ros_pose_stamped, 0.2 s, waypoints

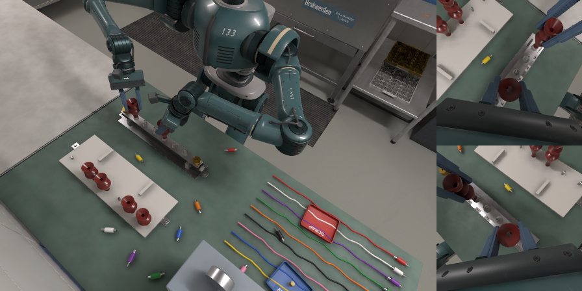R 422 -108 119, 29 40 -87, 81 -59 -1, 36. L 419 30 119, 21 -45 -87, -90 -44 1, 36. Base. Camera 780 478 834, -49 -29 -82, -61 78 9
right_pose: {position: {x: 0.4220, y: -0.1076, z: 0.1185}, orientation: {x: -0.862, y: -0.437, z: -0.226, w: 0.119}}
right_gripper: {position: 0.0357}
left_pose: {position: {x: 0.4191, y: 0.0300, z: 0.1191}, orientation: {x: 0.819, y: -0.513, z: 0.218, w: 0.139}}
left_gripper: {position: 0.0359}
base: {forward: 0.0000, left: 0.0000, turn_left: 0.000}

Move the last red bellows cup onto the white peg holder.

right_pose: {position: {x: 0.4219, y: -0.1076, z: 0.1455}, orientation: {x: -0.862, y: -0.437, z: -0.228, w: 0.118}}
right_gripper: {position: 0.0000}
left_pose: {position: {x: 0.4191, y: 0.0300, z: 0.1461}, orientation: {x: 0.819, y: -0.513, z: 0.218, w: 0.139}}
left_gripper: {position: 0.0001}
base: {forward: -0.0001, left: 0.0001, turn_left: 0.000}
